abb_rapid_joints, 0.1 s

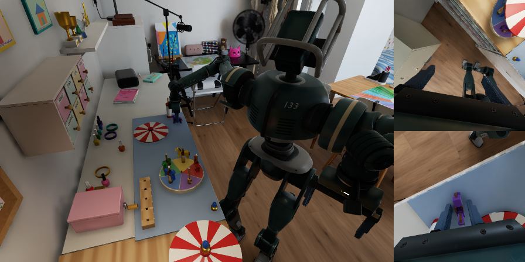R joints 89 135 -108 110 -96 73 18, 91 -594 40, -1 0 -100, 67 74 -1, 35. L joints -16 120 30 122 -60 84 -137, 344 303 268, 0 0 -100, 0 -100 0, 110. Torso joints 421. Base. Camera 795 296 744, -57 -58 -58, -71 70 -1
T_ROB_R: MoveAbsJ [88.8,135.5,-108.3,110.5,-96.2,72.6,17.9], vmax, fine, tool0;
T_ROB_R: g_MoveTo 34.8;
T_ROB_L: MoveAbsJ [-16.2,119.7,30.2,122.2,-60.0,84.1,-137.4], vmax, fine, tool0;
T_ROB_L: g_MoveTo 110.0;
Set_torso [420.7];
Set_base [0.0,0.0,0.0];

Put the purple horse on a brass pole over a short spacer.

T_ROB_R: MoveAbsJ [89.0,135.7,-108.7,110.5,-96.2,72.1,18.1], vmax, fine, tool0;
T_ROB_R: g_MoveTo 0.0;
